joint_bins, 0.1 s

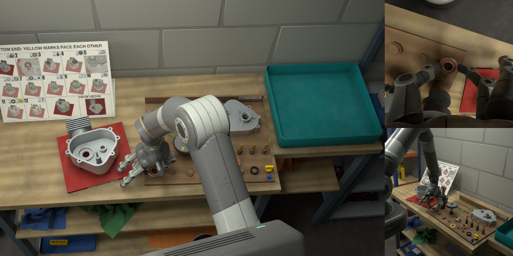R joints -13 45 5 105 -16 35 -81, 570 160 41, 1 1 -100, -9 100 0, 40, tips 0 -34 175, 30 114 165, 0 30 177, -30 114 165. Torso joints 865. Base. Camera -160 240 1441, 52 -15 -84, -21 -98 4

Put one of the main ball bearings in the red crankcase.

128 126 128 128 128 130 127 43 128 129 128 128 127 128 128 126 128 128 127 128 128 128 128 128
